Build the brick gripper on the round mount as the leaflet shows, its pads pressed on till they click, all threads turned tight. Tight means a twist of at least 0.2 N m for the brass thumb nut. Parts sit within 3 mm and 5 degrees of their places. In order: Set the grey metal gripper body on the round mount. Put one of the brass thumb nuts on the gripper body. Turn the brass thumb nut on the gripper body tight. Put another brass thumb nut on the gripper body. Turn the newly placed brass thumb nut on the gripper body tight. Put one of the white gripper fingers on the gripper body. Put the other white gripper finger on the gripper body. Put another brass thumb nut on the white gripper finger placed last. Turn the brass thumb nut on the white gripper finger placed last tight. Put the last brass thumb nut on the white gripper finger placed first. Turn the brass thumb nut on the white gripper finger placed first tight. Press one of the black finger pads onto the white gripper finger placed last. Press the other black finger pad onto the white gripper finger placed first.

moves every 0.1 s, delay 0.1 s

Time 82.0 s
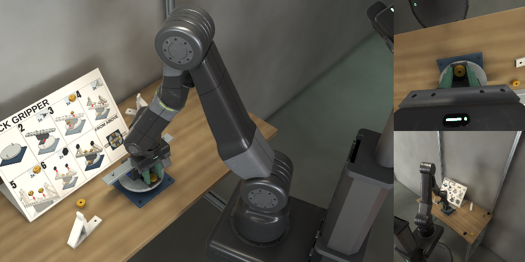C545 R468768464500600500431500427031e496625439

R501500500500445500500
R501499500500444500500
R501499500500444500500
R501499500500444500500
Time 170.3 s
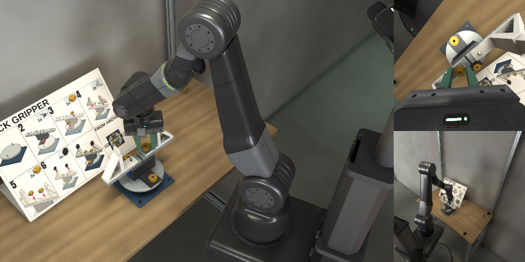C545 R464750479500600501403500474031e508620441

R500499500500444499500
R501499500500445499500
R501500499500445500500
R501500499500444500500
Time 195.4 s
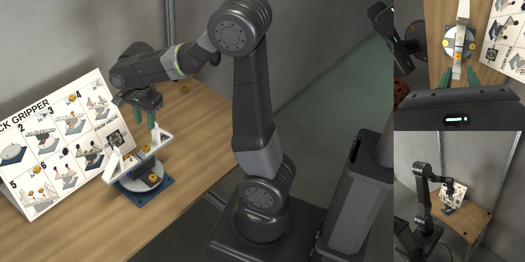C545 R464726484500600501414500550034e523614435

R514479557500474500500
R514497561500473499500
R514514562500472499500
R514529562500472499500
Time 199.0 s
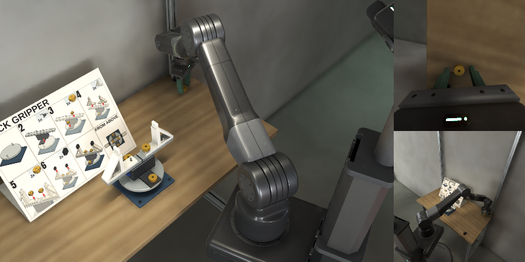C545 R489782587500600499454500411047e506671512

hold
R500499499500500500460
R500499499500500500460
R500499499500500500460
hold
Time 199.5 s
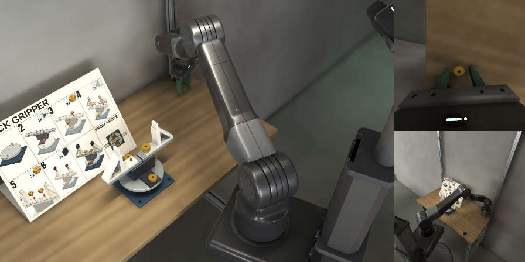C545 R489782587500600499454500411046e505672512

R501498499501500500464
hold
hold
hold
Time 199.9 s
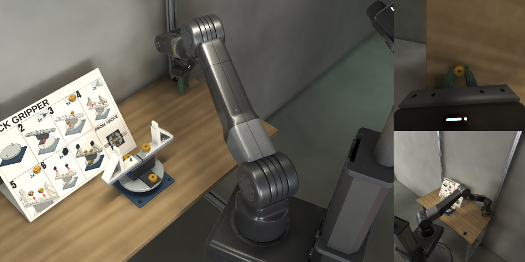C545 R489782587500600500454500411025e506671512

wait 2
R497494493500495500500
R493487485500489500500
R486476473500480500500
R480466462500471500500
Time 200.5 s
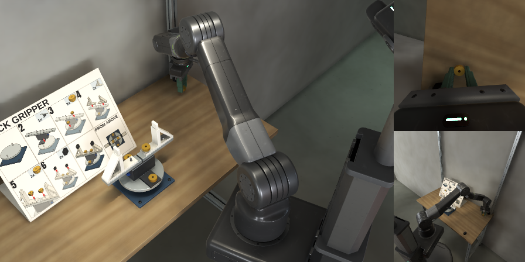C545 R487779583500600500465500406025e505668510

R476457451500463500500
R475453445499458500500
R475451442499456500500
R476451442499456500500
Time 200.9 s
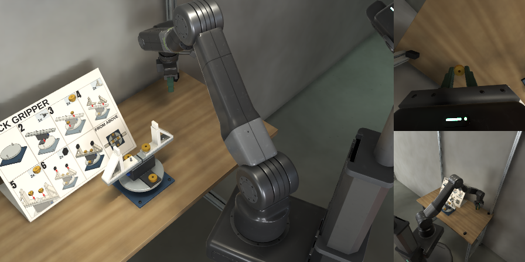C545 R476760562500600500522500402025e502649494

R477454441499456500500
R479460441500456500500
R480470440500456500500
R482480440499456500500
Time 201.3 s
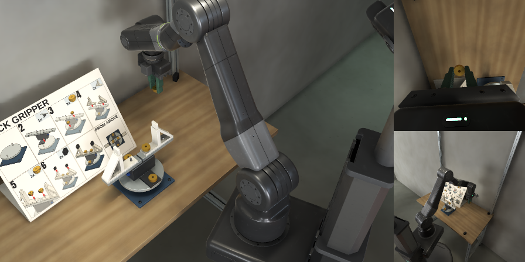C545 R467744540500600501572500431025e504632472

R484490440499455500500
R485497439499455500500
R486499438500456500500
R488499439500457500500
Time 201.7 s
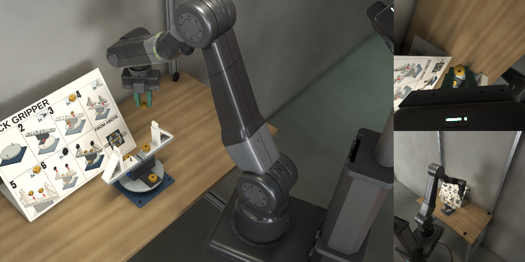C545 R459739511500600500600500499025e506624456

R490499438499456500500
R492500438499456500500
R494501441499459500500
R495504446499463500500
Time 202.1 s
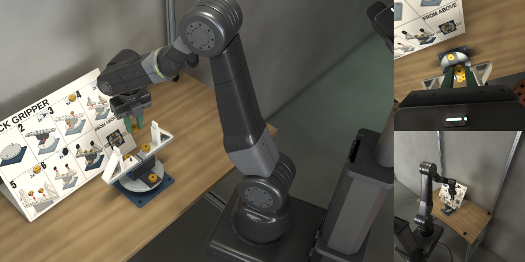C545 R455739484501600500579499561025e509620442

R497510459499471501500
R498516472500480501500
R499515486500490500500
R500511495
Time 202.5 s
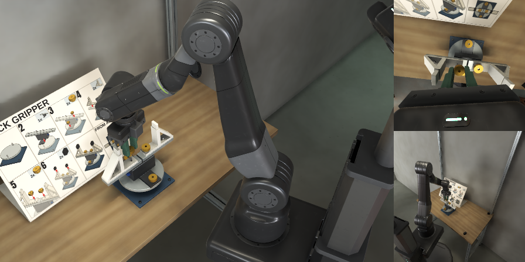C545 R453744468500600500550500587025e509618435

R501506499499500500500
R501501500
hold
hold
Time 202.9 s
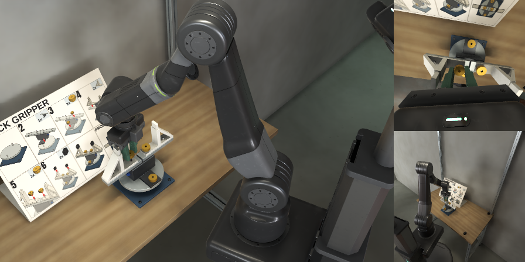C545 R453746468500600500549500587025e507619435

hold
hold
hold
R502500500
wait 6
R500501500
R500502500
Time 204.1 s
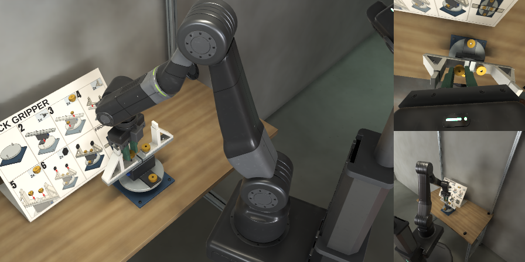C545 R453746468500600500549500587025e507619435

R501504500
R501506500501500501500
R501506500
R501506499500500500500
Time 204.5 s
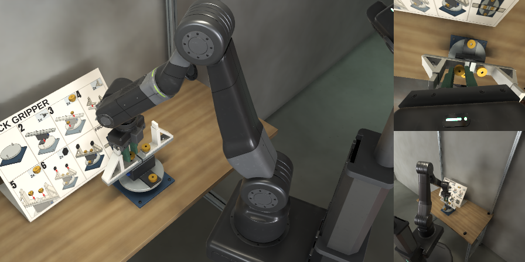C545 R453748468500600500549500587025e505620436

hold
hold
R501501500500525500500
R501501499500550500500
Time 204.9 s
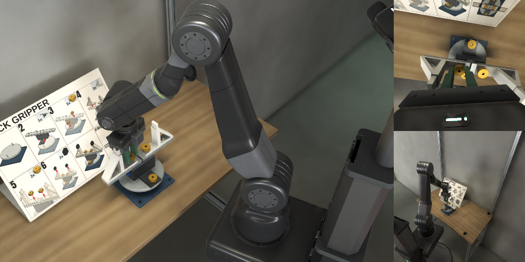C545 R453749468500600500549500587025e504620436

R501501499500559500500
R500501499499559500500
R500501500499560500500
R500501500500560500500
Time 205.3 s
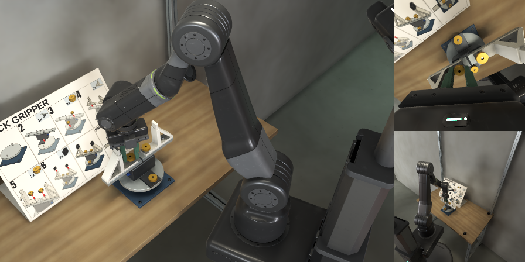C545 R453749468500600500597500525025e504620436

R500501500500560500500
R500501500500560501500
R500501500500560501500
R500501500500560500500
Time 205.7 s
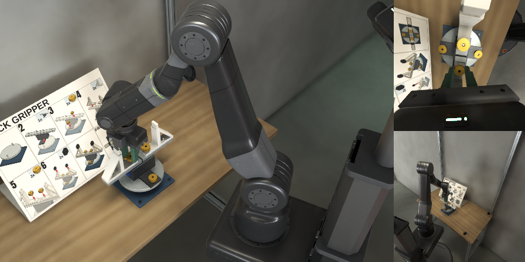C545 R453750468500600500580500440025e504620436

R500500500500560500500
R501500500500560501500
R501500500499560501500
R501500500499560500500
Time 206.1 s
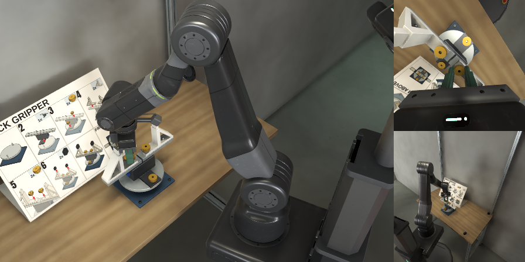C545 R453750468500600501502501400025e504621436

R501500500500560500500
R501500500500559500500
R501500500499559501500
R501500500500560501500
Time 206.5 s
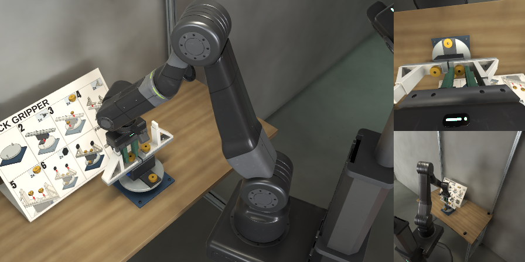C545 R453750468500600501431500428024e504621436

R501500500500560500500
R501500500499559500500
R501500500500559501500
R501500500500560501500
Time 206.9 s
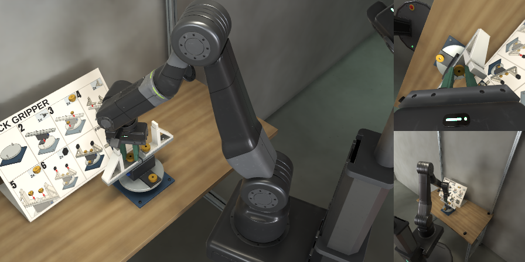C545 R453750468500600500402500520024e504621436

R501500500500560500500
R501500500500559500500
R501500499500559501500
R501500499500555501500
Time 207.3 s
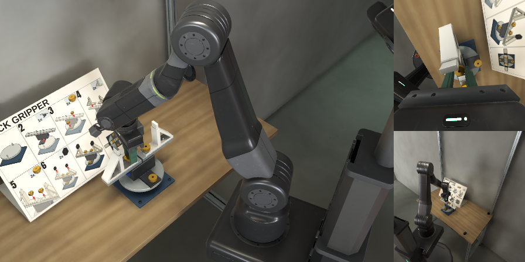C545 R453750468500600500455500589024e504621436

R501500500500535500500
hold
R501500500500502500500
hold
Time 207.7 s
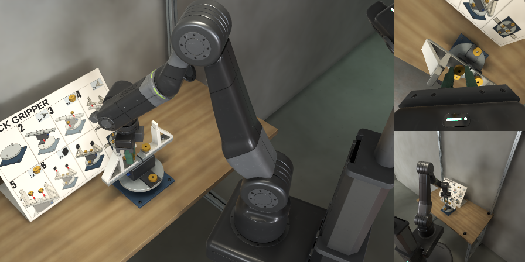C545 R453750468500600500506500600024e504620436

R501500500500500500510
R501500500500500500507
hold
hold
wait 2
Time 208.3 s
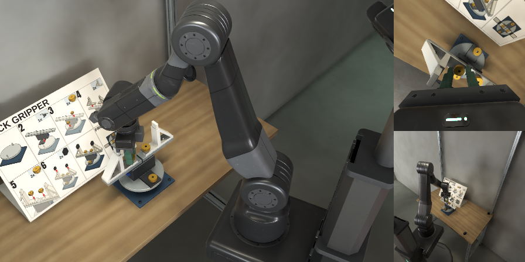C545 R453750468500600500507500600029e504620436

R501499500500496500500
R500500500500475500500
R500501500500453500500
R500501499500444500500
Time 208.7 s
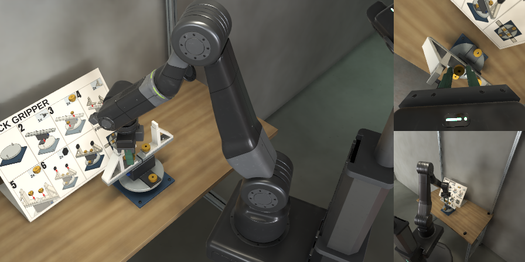C545 R453750468500600500499500600031e504621436

R500500499500442500500
R501499500500441500500
R501499500500441500500
R501500500500442500500
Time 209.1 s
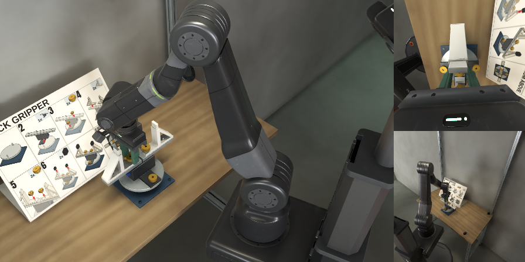C545 R453750468500600500418500557031e504621436

R501500500500442500500
R501499500500442500500
R501499500500441500500
R500500500501441500500
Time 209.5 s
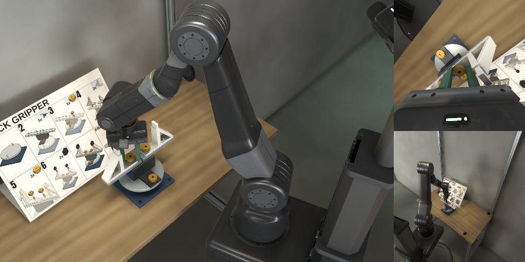C545 R453750468500600500404500473031e504621436

R500500500501442500500
R501499499500442500500
R502499499500441500500
R501499500500441500500
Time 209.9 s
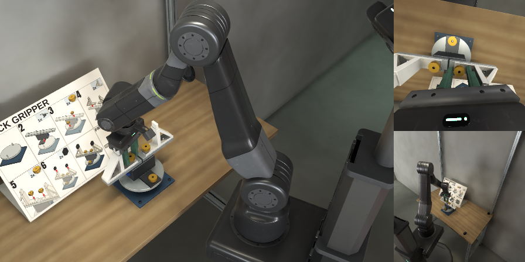C545 R453750468500600500460500409031e504621436

R501500500500442500500
R501500500500442500500
R501500500501442500500
R501499500501442500500
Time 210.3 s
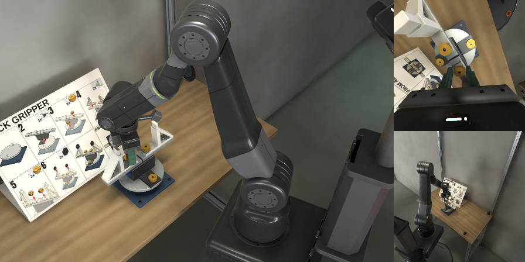C545 R453750468500600500545500411031e504621436

R501499499500441500500
R500499500500441500500
R500500500501442500500
R501500500501442500500
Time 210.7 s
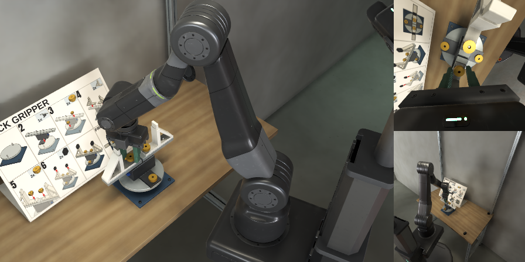C545 R453750468500600500598500478031e504621436

R501499499500445500468
R501499500500466500500
R501499500500488500500
hold
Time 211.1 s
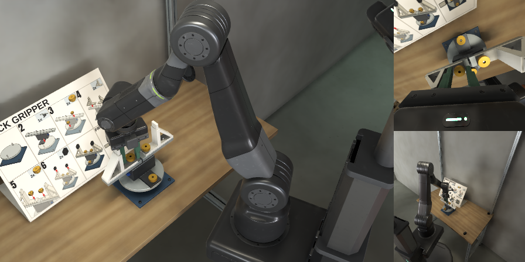C545 R453750468500600500587500549031e504621436

hold
hold
hold
hold
R501500500500525500500
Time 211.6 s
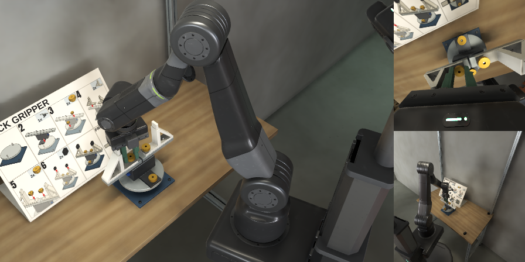C545 R453750468500600500586500550023e504621436

R501500500500549500500
R501500500500558500500
R501500500500559500500
R501500500500559500500
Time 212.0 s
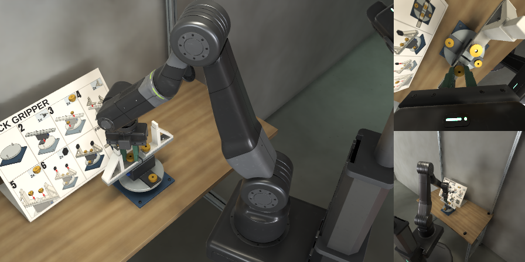C545 R453750468500600500599500483023e504621436

R501500500500558501500
R501500500500558501500
R501500500500559500500
R501499500500559500500
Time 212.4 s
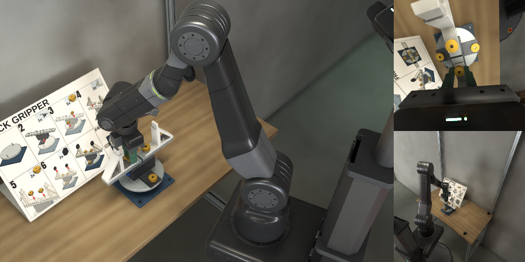C545 R453750468500600500550500413023e504621436

R501499500500559501500
R501499500500559501500
R501499500500558500500
R501499500500558500500
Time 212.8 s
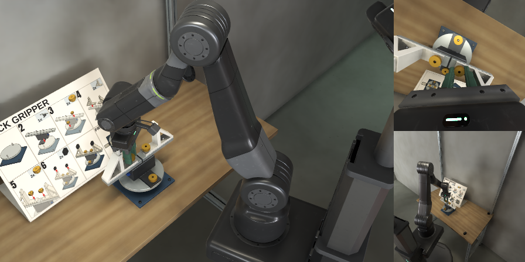C545 R453750468500600500474500403023e504621436

R501499500500559501500
R501499500500559501500
R501499500500559501500
R501499500500559501500
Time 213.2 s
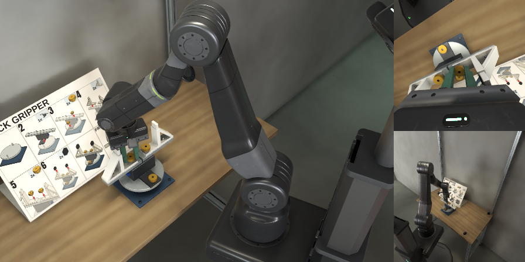C545 R453750468500600500405500469023e503621436

R501499500500558501500
R501499500500558501500
R501499500500559501500
R501499500500559501500
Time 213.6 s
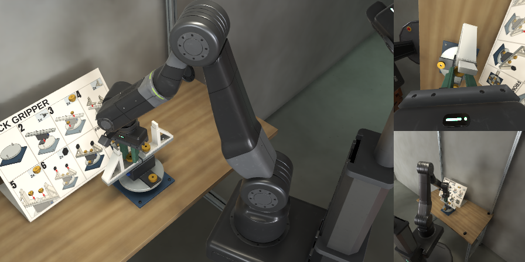C545 R453750468500600500416500553023e503621436

R501499500500559501500
R501499500500558501500
R501499500500554501510
R501499500500534501508
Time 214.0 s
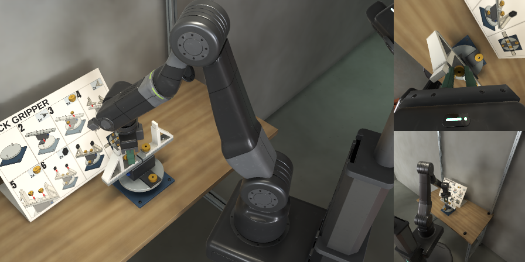C545 R453750468500600500487500599023e503621436

R501499500500512500500
R501499500500502500500
hold
hold
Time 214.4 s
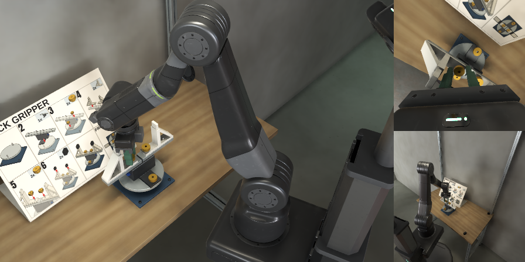C545 R453750468500600500508500600031e503621436

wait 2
R501499500501477500500
R501499500501453500500
R501500499500444500500
R501500499500444500500
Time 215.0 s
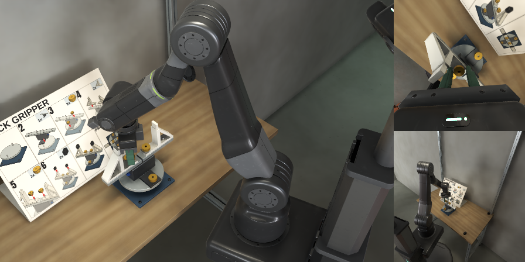C545 R453750468500600501473499596031e504621436

R501500500500444500500
R501499500500444500500
R500499500500444500500
R500499500500444500500
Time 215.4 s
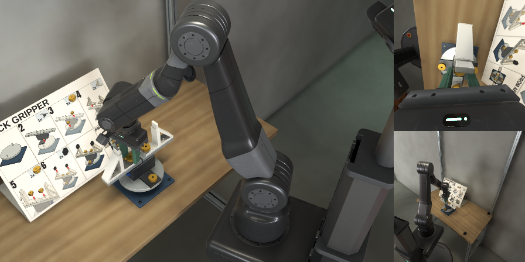C545 R453750468500600500410500544031e504621436

R501500500500444500500
R501500500500445500500
R501499500501445500500
R501499500501444500500
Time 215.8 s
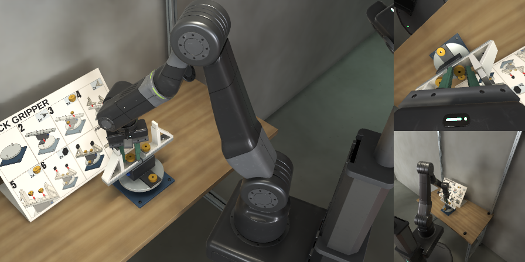C545 R453750468500600500407500462031e504621436

R501499499500444500500
R501500499500444499500
R501500500501444500500
R501500500500444500500
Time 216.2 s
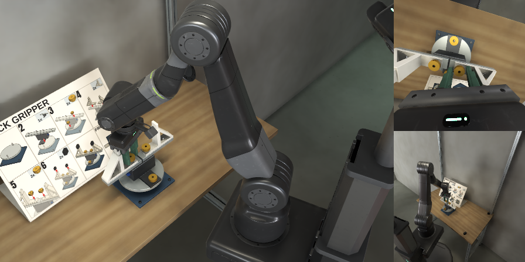C545 R453750468500600500457500410031e504621436

R501499500500444500500
R500499500500444500500
R501499500501444500500
R501500500501444500500
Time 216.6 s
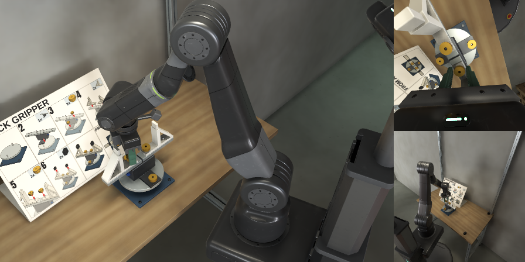C545 R453750468500600500549500413031e504621436

R501500499500444500500
R501499500500444500500
R501499500500444500500
R501499500500444500500
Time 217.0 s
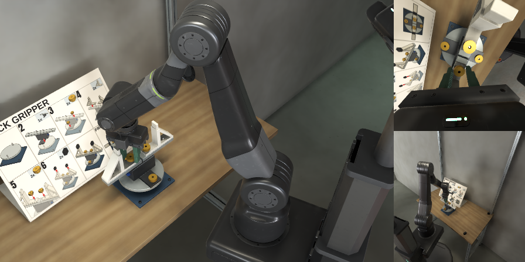C545 R453750468500600500598500479031e504621436

R500500500501444500500
R500500500501448500469
R501499499500468500500
R501499500500489500500
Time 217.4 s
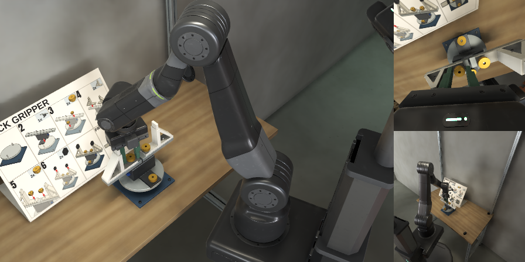C545 R453750468500600501582500557031e503621436

hold
hold
hold
hold
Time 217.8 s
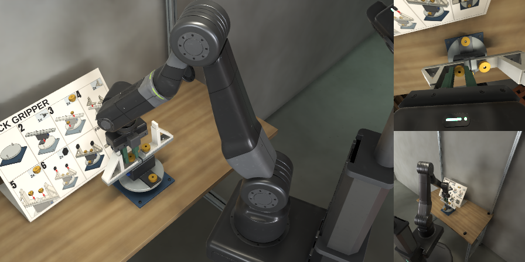C545 R453750468500600501576499565023e503621436

hold
R501500499500523501500
R501500499500547501500
R501500499499555500500
R501500499499556500500
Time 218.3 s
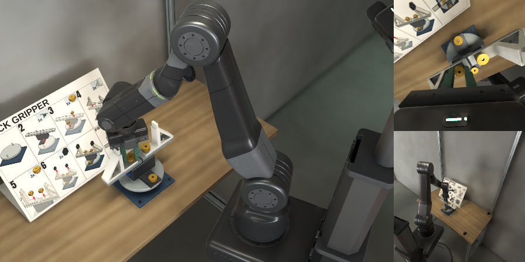C545 R453750468500600501597500526023e504621436

R501499499500556501500
R501499499500556501500
R501499499499556501500
R501499500499556501500
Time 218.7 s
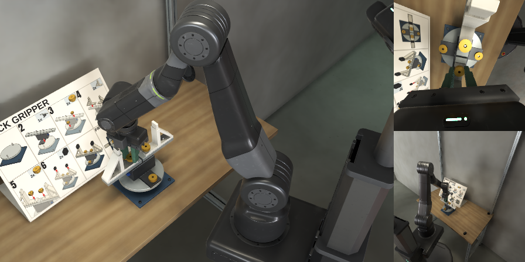C545 R453750468500600500583500445023e504621436

R501499500500556501500
R500499500500556500500
R500499500500556500500
R500499500500556501500
